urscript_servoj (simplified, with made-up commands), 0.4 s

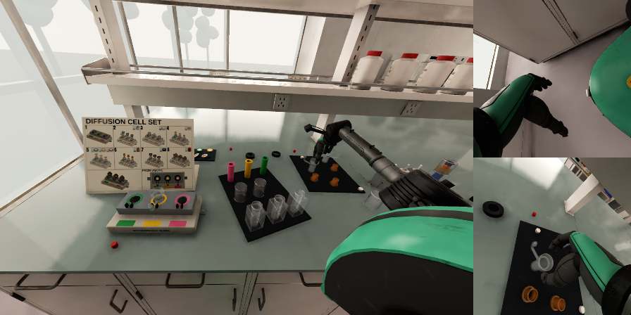R joints 33 72 -11 57 49 -63 30, 459 -750 941, 0 0 -100, 59 -81 0, 56, tips 14 11 124, 23 82 125, 6 82 125, -10 41 66, -21 39 59. L joints -25 9 0 59 3 0 -4, 131 312 419, -13 16 -98, -99 7 14, 96, tips 15 12 123, 21 -106 124, 4 -106 125, -13 -107 122, -28 -104 102. Torso joints 269. Base. Head -32 28. Camera 121 -48 1344, 70 -47 -54, -53 -85 5
right: servoj([0.5791, 1.2484, -0.1859, 0.9955, 0.8552, -1.0950, 0.5172])
right: rq_move(107)
right: set_thumb([0.014, 0.011, 0.124])
right: set_index([0.023, 0.082, 0.125])
right: set_middle([0.006, 0.082, 0.125])
right: set_ring([-0.010, 0.041, 0.066])
right: set_little([-0.021, 0.039, 0.059])
left: servoj([-0.4277, 0.1653, 0.0060, 1.0351, 0.0596, -0.0020, -0.0709])
left: rq_move(0)
left: set_thumb([0.015, 0.012, 0.123])
left: set_index([0.021, -0.106, 0.124])
left: set_middle([0.004, -0.106, 0.125])
left: set_ring([-0.013, -0.107, 0.122])
left: set_little([-0.028, -0.104, 0.102])
set_torso([0.269])
set_base([0.000, 0.000, 0.0000])
set_head([-0.5578, 0.4897])

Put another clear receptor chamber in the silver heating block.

right: servoj([0.5528, 1.2356, -0.1839, 0.9846, 0.8546, -1.0637, 0.5232])
right: set_thumb([0.015, 0.012, 0.124])
right: set_index([0.023, 0.081, 0.125])
right: set_middle([0.006, 0.081, 0.125])
right: set_ring([-0.010, 0.040, 0.065])
